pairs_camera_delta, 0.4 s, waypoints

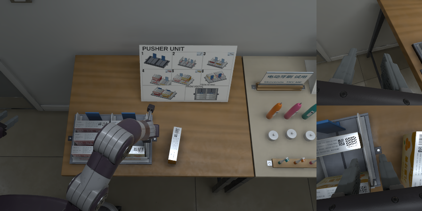R -42 108 1346, 2 10 100, 100 1 -2, 36. L -629 49 1360, 32 -43 84, 91 38 -15, 45. Base. Camera 2254, 0 -38 -92

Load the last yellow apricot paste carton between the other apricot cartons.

R: position x=+43 y=+23 z=-42 rotation rx=+13.9 ry=+1.4 rz=+3.4 | L: position x=+0 y=+0 z=-1 | base forward=+0 left=+0 turn_left=+0.0
